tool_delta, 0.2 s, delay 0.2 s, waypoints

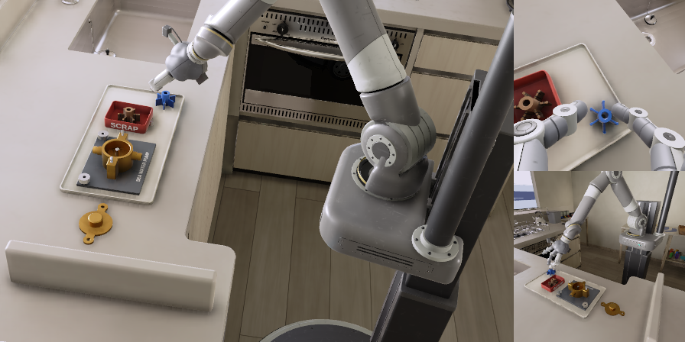R -129 1063 1540, -48 79 39, 60 -3 80, 31, tips 0 -28 175, 30 124 157, 0 27 178, -30 125 157. Camera 1150, 7 66 75, 99 -11 0

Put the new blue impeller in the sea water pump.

R494511505503501497499t500499500i500500500m500500500r500499501
